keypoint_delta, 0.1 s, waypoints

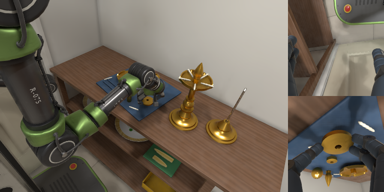R 63 582 624, -10 93 35, -97 -3 -22, 46, tips 0 -31 144, 12 34 146, -12 30 146. L -440 788 651, 15 99 9, -82 17 -54, 126, tips 0 75 145, 12 -74 147, -12 -74 147. Base. Camera 1466, 5 67 74, 100 -7 0

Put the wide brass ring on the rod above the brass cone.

R546454410515488509541496531t500522494i500478495m500481495 L499500499501501503502498500 B500500500
